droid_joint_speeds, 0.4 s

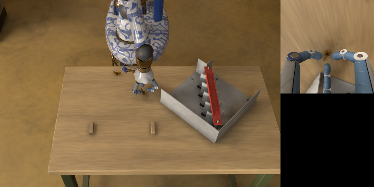R joints 13 23 25 126 -17 35 -108, 419 60 888, 0 0 -100, -68 73 0, 31, tips 0 -24 133, 20 11 132, -20 12 132. Torso joints 527. Base. Camera 1424 13 2141, -62 2 -79, 2 100 1

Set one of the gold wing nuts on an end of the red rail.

[-0.10, 0.16, -0.10, 0.04, -0.14, -0.19, 0.12, 0.85, 0.000, 0.012, 0.000, -0.010, -0.006, 0.000, 0.011, -0.006, -0.001, 0.000, 0.000, 0.000, 0.000]
